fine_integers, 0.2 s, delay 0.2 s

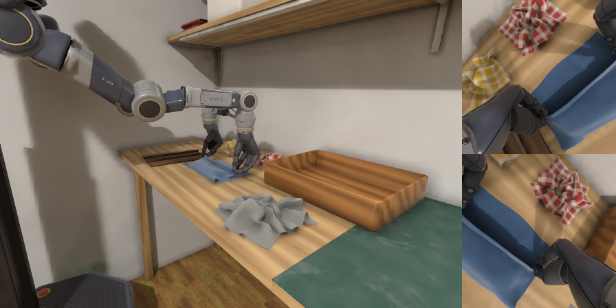R 616 -171 789, -55 -13 -83, 80 19 -56, 0, tips 13 44 124, 20 51 126, 4 49 126, -13 47 121, -28 49 110. L 588 40 791, -56 -4 -83, -82 -4 56, 0, tips 15 -36 125, 25 -49 125, 5 -47 126, -10 -43 56, -22 -41 51. Base. Camera 226 -893 1070, 44 86 -27, 89 -46 1
61590,-17086,78939,-16663,-21146,6496,0,1315,4414,12413,1985,5079,12569,391,4923,12595,-1281,4717,12112,-2752,4914,10952,58842,4006,79052,19242,-18180,-5553,0,1462,-3575,12523,2505,-4875,12526,488,-4712,12585,-997,-4285,5583,-2181,-4137,5076,0,0,0

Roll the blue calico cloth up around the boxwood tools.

62076,-17057,78019,-16404,-20769,7058,0,1653,6183,11664,1944,3839,12091,446,4357,12294,-1281,4710,12113,-2750,4989,10950,59306,4083,78125,18924,-17846,-6026,0,1711,-5726,11743,2130,-3975,12177,488,-3776,12050,-1013,-4311,5569,-2144,-4137,5071,-2,0,0
